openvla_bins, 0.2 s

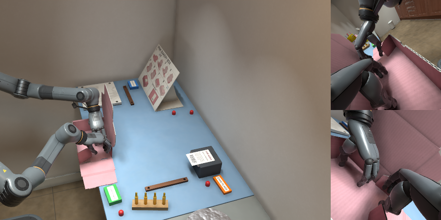R -313 190 1643, 14 74 66, 87 -40 27, 30, tips 17 23 124, 26 70 125, 6 69 124, -15 71 121. L -354 140 1748, -2 79 61, -38 -57 73, 69, tips 17 -4 124, 28 -90 125, 6 -89 124, -17 -91 121. Base. Camera 2059, 4 -80 -60

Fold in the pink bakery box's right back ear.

125 121 113 126 125 130 88 128 127 128 128 130 129 128 130 129 128 130 128 128 128 128 128 128 128 189 128 128 128 128 128 128 128 128 128 128 128 128 128 128 128
